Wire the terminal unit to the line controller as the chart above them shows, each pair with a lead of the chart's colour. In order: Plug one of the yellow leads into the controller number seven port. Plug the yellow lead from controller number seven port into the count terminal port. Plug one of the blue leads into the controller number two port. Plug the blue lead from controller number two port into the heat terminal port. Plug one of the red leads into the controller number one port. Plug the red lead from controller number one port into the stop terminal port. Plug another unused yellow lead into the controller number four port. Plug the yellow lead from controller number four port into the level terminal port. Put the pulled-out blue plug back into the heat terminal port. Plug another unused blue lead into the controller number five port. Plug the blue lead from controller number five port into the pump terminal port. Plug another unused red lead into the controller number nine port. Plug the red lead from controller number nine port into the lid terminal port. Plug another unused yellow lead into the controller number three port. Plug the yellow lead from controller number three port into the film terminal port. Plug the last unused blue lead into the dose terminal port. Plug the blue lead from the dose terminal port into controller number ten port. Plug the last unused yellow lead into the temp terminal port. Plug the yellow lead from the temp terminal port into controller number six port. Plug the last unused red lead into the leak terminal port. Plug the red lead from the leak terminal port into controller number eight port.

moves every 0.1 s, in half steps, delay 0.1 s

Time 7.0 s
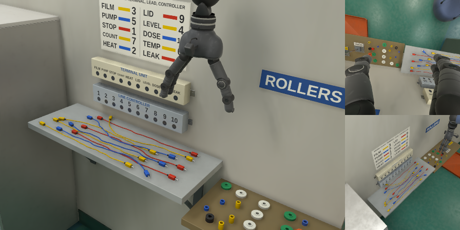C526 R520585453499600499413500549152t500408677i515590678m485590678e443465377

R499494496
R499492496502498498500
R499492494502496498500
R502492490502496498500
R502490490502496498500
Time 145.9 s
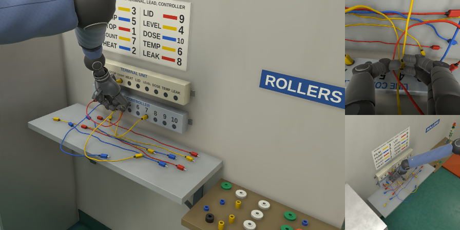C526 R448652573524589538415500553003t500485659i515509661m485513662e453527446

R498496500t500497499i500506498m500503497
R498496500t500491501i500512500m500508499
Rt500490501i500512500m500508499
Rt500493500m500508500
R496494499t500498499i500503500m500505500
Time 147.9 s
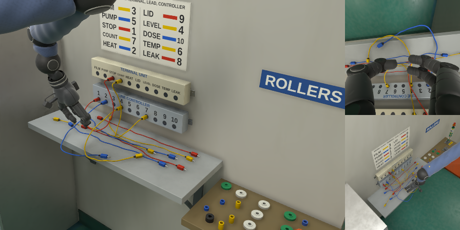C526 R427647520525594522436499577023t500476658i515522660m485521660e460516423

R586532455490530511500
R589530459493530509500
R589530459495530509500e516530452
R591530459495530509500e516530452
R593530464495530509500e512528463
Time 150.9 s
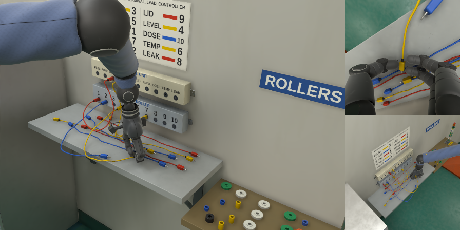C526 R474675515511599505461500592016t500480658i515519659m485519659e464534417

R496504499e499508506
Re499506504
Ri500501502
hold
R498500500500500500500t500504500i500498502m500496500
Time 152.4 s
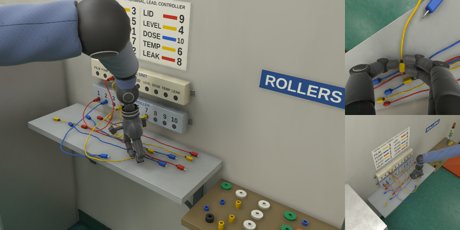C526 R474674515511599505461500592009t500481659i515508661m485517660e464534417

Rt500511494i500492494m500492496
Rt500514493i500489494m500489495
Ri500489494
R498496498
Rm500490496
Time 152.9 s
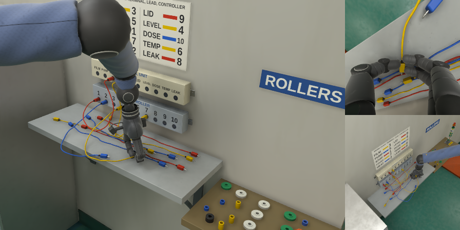C526 R474674515511599505461500592005t500484658i515509660m485515659e464534416

hold
Rt500513493i500488494
R496496501
R496492501
R496484499
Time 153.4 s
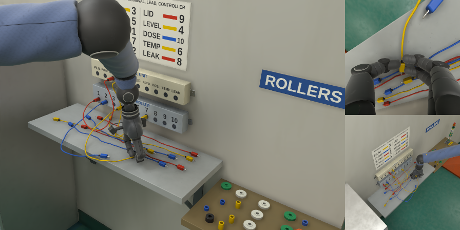C526 R474674515511599505461500592005t500484658i515509661m485515660e464534416

R498470500
R498454500
R496438497e497468491
R495424495
R484416496
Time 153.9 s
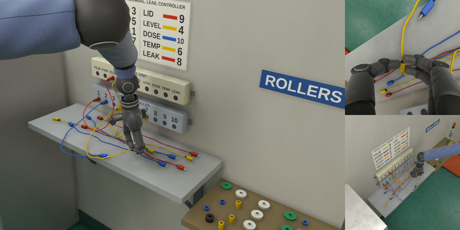C526 R474661515511599505461500592005t500484658i515509661m485515660e464526413

R468412495500498500500
R450418494500492500500e494454489
R434426496498486502500
R427430501498478502500
R430430509498474502500
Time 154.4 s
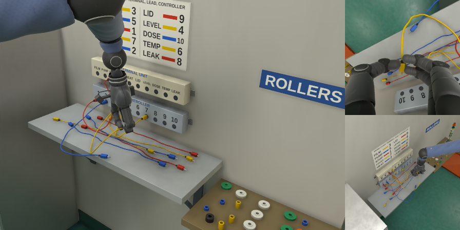C526 R460640514511599506452500587005t500484658i515508661m485515660e462514408

R448428524498472502500
R475430543498468502500e483462530
R507436562498468502500e481464542
R530446569498472502500e482478550
R543454573500476502500e482484554
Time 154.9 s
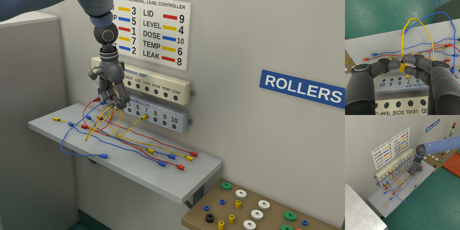C526 R459622528507599507428500569005t500484658i515508661m485515660e458504416

R547460574500476500500
R546474570500478498500
R541498563500482498500
R533518552500486500500
R524524538
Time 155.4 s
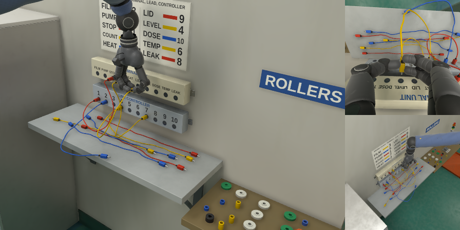C526 R470621545504600508417499556005t500484658i515508661m485515660e453504432

R515520521e494516527
R503508507
hold
R496496499502500498500
hold
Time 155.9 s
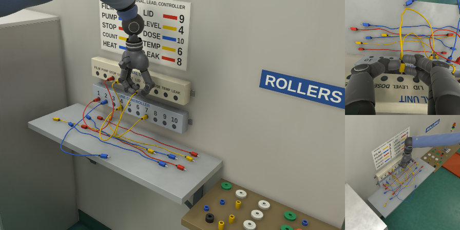C526 R472623547505600508417500556005t500484658i515508661m485515660e452505435

R498498500
hold
hold
hold
R498496502
R501494504500502498500
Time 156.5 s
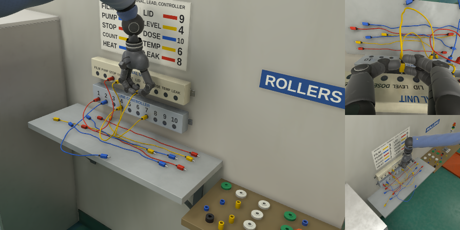C526 R472623547505599509417499556005t500484658i515508661m485515660e452505435

R503494507500504498500
R505494509500504498500
R505496509
R503496509502502500500
R501498506
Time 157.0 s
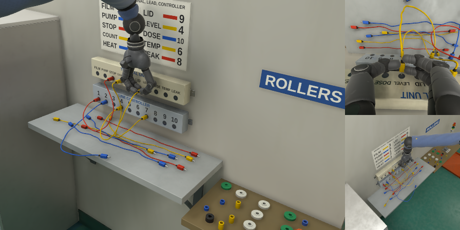C526 R474623549506599509419500558005t500484658i515508661m485515660e452506437

R501500506
R501502508
R503500509
R503496509
R503494509
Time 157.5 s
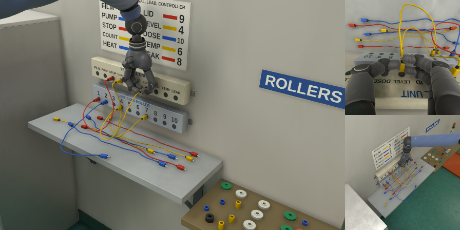C526 R475624551506599509419499558005t500484658i515508661m485515660e451507439

R504496511
R506496513i500488493m500489494
R506496513
R508496513
R498498500
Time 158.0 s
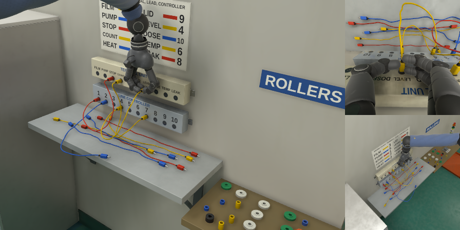C526 R476623553506599509419499558005t500484659i515508660m485515660e450508441

hold
hold
R496494499
hold
hold
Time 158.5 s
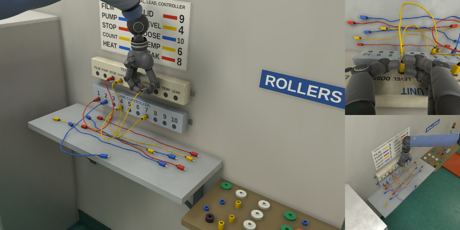C526 R476624553506599510419499558005t500484658i515508660m485514660e451507440

R499498504505500495500
R503500507509500491500
R505496507503496496500
R505494507493492505500
R504494511486498510500
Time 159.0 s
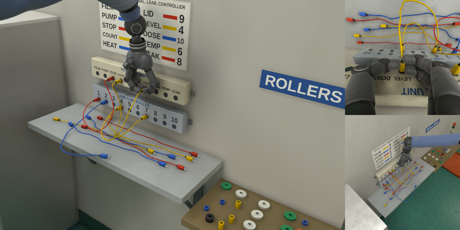C526 R476624553508599512418500557005t500484658i515508660m485515660e451508440

R502492512486508510500
R500494512498512502500
R502498510507510493500
R505498507507504495500
R505496507502498498500
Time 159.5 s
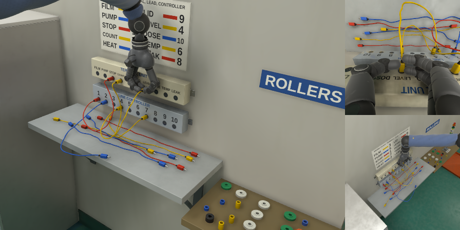C526 R476624553507599509420500559005t500484659i515508660m485514660e451508441

hold
hold
R501496506500502500500m500490495
R497496504500500500500t500509495i500494496m500494497
Rt500500498i500505498m500501499
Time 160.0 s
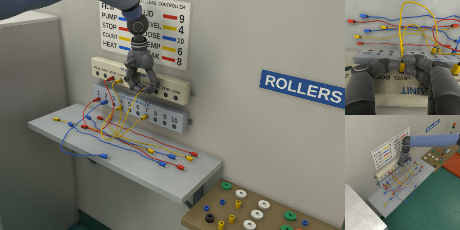C526 R476624553507599510418500557005t500484659i515508660m485514660e451508440

Rt500494500i500512500m500507501
R497496504t500493500i500513500m500508500
Rt500493501m500508501
R496492501t500497500i500504500m500509502
R492488499m500509502
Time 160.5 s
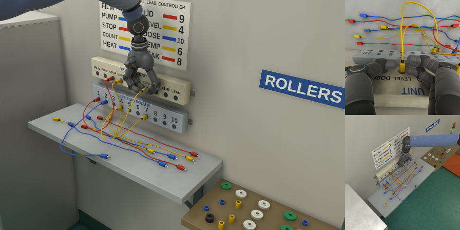C526 R477624553507599510418500557020t500476659i515522660m485517658e451508440

R485474490t500501500m500508502
R478460474500506500500m500506502e503480478
R463458450500516500500m500500501e509472457
R450466432498524500500m500497500
R445486425498532500500m500496499
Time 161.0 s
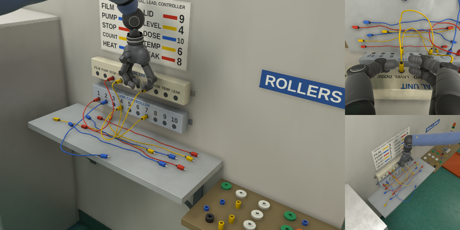C526 R471617546508599510423500564024t500477658i515522660m485525661e453501430

R443508426498534500500
R442530430498534502500e518518462
R441544436498536502500m500499500e517524470
R444556443496536499500e515530482
R447564449496534499500
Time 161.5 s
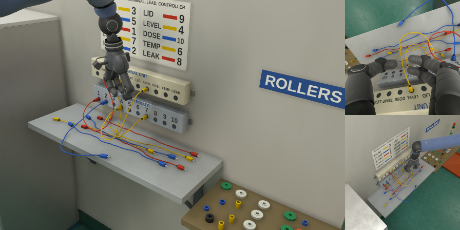C526 R456623527512599506447501585022t500477659i515522660m485522660e458505419

R449570452498534502500
R449572450498534502500
R449572450498532500500e512544498
R448572454498532500500e510542504
R450570456498534502500e509548505
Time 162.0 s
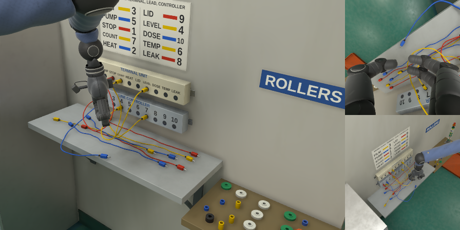C526 R443643513513599500476503597022t500477659i515522660m485522660e461516418

R454570458498534502500e510550504
R462570468498534500500e506550513
R474566482498534500500
R500554514498532502500
R524544544498528502500
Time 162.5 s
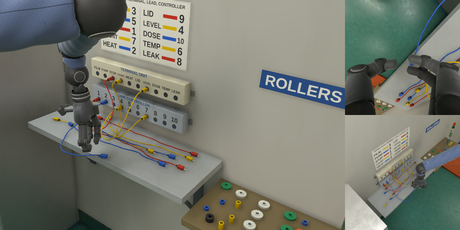C526 R434662505512599494508505600022t500477659i515522660m485522660e462529423

R533532552500518500500
R528522543500508498500e493518529
R515508523e495508517
R503498509e499506504
Re500502500
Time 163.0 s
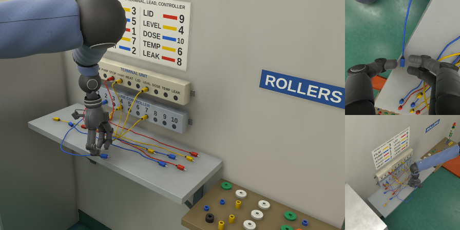C526 R441669515511599492520506598022t500477659i515522660m485522660e460533430

R498496500502500500500
hold
R498498500500500500500
Rm500499500
R498502500t500501500i500499500
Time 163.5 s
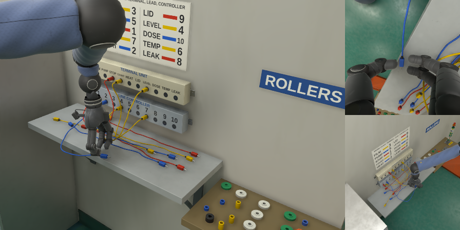C526 R441669515511599492520505598022t500477659i515522660m485522660e460533430

R498510498t500505497i500496498m500495498
R498518498t500502499i500498499m500498499
R500522498t500506497i500495498m500495498
R500520498t500500501i500500501m500499501
R498514498t500504499i500497499m500496499
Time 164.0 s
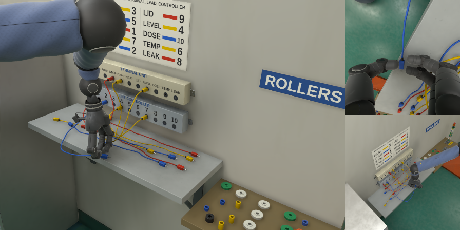C526 R442673515511599492520505598013t500482656i515518658m485517659e460537430

R496506499t500497503i500501502m500502502
Rm500502501
R498500500i500502502m500503501
R498500500
Rt500502499i500502502m500499500
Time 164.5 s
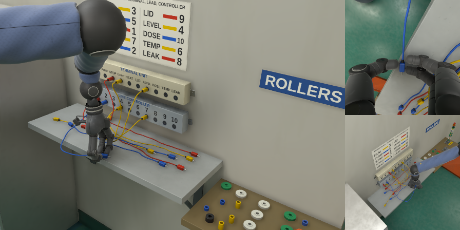C526 R442675514511599493520505598016t500479659i515517659m485519660e461537430

Rt500506500i500497502m500495500
R498498500
R498496498t500505500i500497501m500495500
R498496498t500499500i500496501m500501500
R498494498t500498499i500496500m500501499
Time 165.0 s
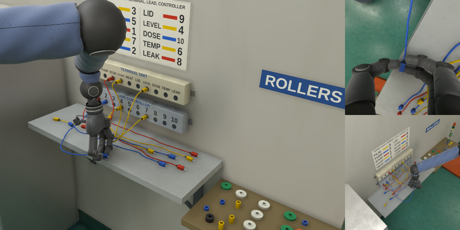C526 R442675514511599493520505598009t500483659i515513660m485516661e461537430

Ri500495500
Ri500495500
Ri500495500
Ri500495500
Ri500494499
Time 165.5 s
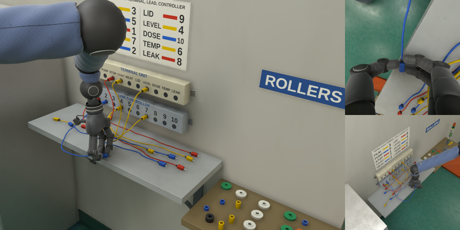C526 R442674514511599492520505598008t500482659i515508661m485517660e461537430

Rt500502500i500498499m500499500
Rt500507497i500495496m500495498
Rt500512494i500492494m500491496
Rt500514492i500489493m500489495
hold
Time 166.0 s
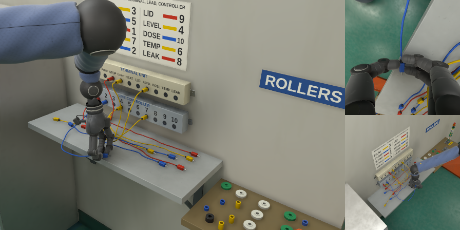C526 R442674514511599492520505598005t500483659i515507660m485515659e461537430

Rt500514492m500490495
Ri500488493
hold
R498496500
R498488500
R498478500
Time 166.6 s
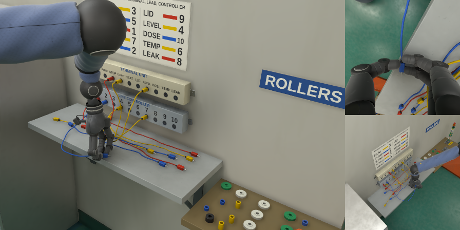C526 R442674514511599492520505598004t500484659i515507660m485514659e461537430

R496464499
R494452497e499470494
R481450477
R463452452
R454454434
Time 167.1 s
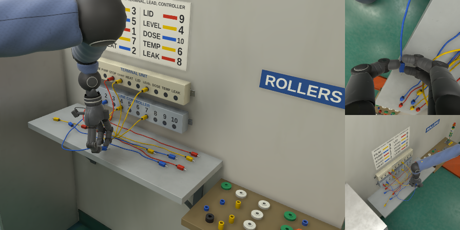C526 R439664511511599493520505598004t500484659i515507660m485514659e462529424

R450450434500496500500e510472451
R451446448500484500500
R458442471502472500500
R466442499502468502500
R474442524502466502500
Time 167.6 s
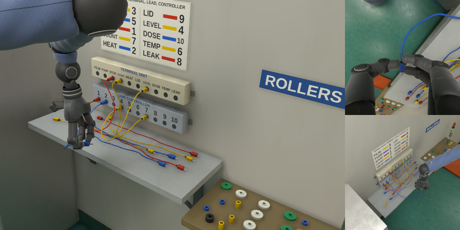C526 R427649499512599497503502600004t500484659i515507660m485514659e463520414

R481442548502466500500e482444522
R488438567504466501500e472426534
R497438574504466503500e475440531
R505442576504464503500
R519448576504464503500
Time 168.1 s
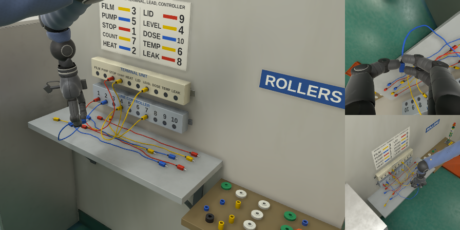C526 R425633516510599504470500596004t500484659i515507660m485514659e457505422

R527454575504466503500
R537458577504466503500e489484521
R543460577506466501500
R549462576506466501500e495504521
R551464575504466503500e496514526
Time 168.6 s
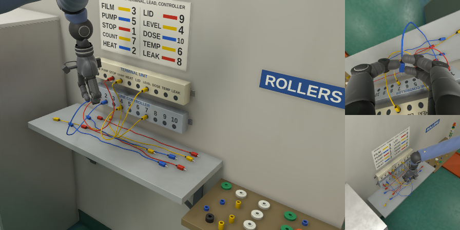C526 R435624535506599509444496583004t500484659i515507660m485514659e454502428

R551468575504466503500e491510535
R549472574504466503500e483502542
R544490568504470501500e483506546
R537510560504474501500
R527524545502484500500
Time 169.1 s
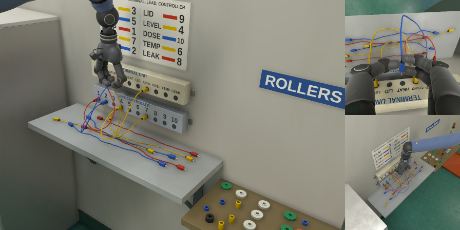C526 R449619554499599512422492562004t500484659i515507660m485514659e450503440

R519526531
R510516516
R501504504
hold
hold
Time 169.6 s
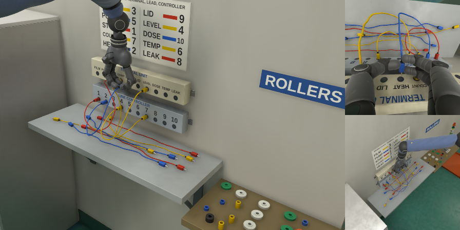C526 R453623560498599512419491558004t500484659i515507660m485514659e449507444

hold
hold
R498498500
hold
R496498497
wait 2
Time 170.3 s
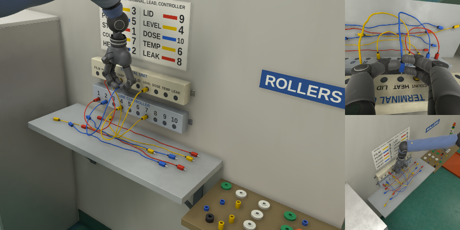C526 R453624560498599512419491558004t500484659i515507660m485514659e449507443

hold
R500496502500498500500
R503496505
R505496507498498502500
R505496509496498501500
R504494511496500501500
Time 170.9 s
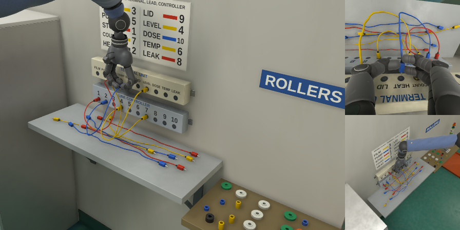C526 R454623561497599511419491557004t500484659i515507660m485514659e448507446

R503496509
R503498507
R503500507
R503502509
R503502509
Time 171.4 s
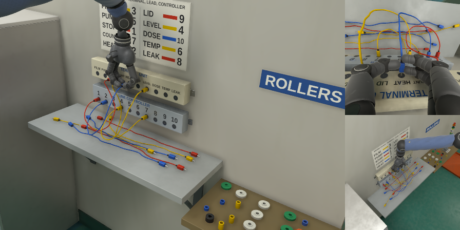C526 R456623563496599510419491557004t500484659i515507660m485514659e447508449

R504500511
R506500515
R509500518
R498500502
hold
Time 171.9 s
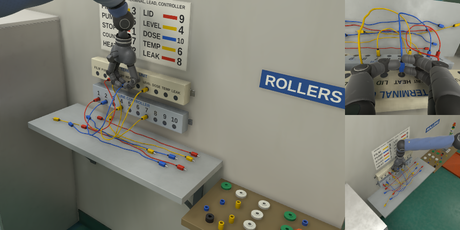C526 R456623564496599510419491557004t500484659i515507660m485514659e447508449

hold
hold
hold
hold
R496498499
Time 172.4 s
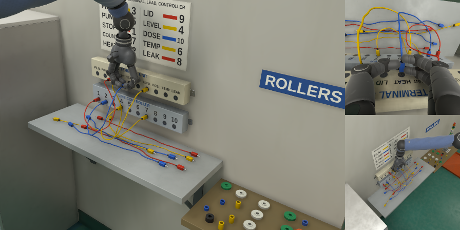C526 R456624564496599511419491557004t500484659i515507660m485514659e447508449

R492498497
R491498495
R492500497
R498500500
R499500504
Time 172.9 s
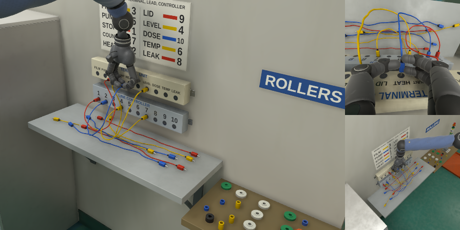C526 R455623563496599510419491558004t500484659i515507660m485514659e447508448

R501500506
R503500509
R504500511
R504500513
R504500513
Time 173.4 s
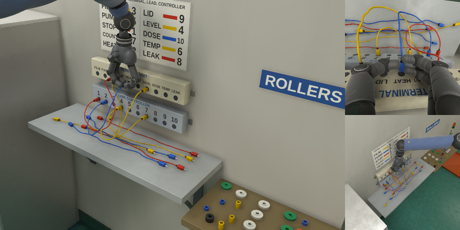C526 R457624565496599510419491557004t500484659i515507660m485514659e446509450

R504500513
R506500513
R508502515
R509502520
R498498502500500500500
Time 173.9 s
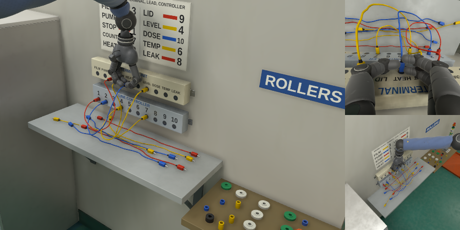C526 R457623566496599510419491557004t500483659i515507660m485514659e445510452

R498500500
hold
hold
hold
R497500504
R497500504498500498500
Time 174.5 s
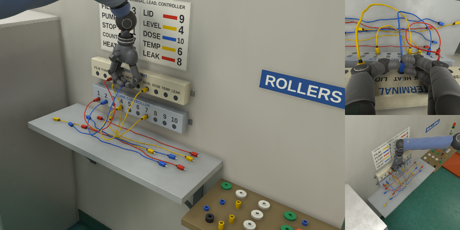C526 R457623566495599510419490557004t500483659i515507660m485514659e446509451

R501500508
R506500515
R508500515
hold
hold
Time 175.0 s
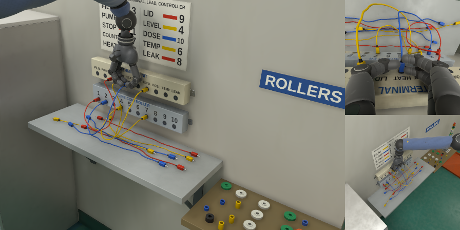C526 R457623566496599510418491557004t500483659i515507660m485514659e445510452

R503498507i500489495
R498498500500500500500t500507495i500498497m500497497
Rt500498498i500509500m500504500
Rt500493500i500512500m500508501
R496496501t500492500i500515501m500508501
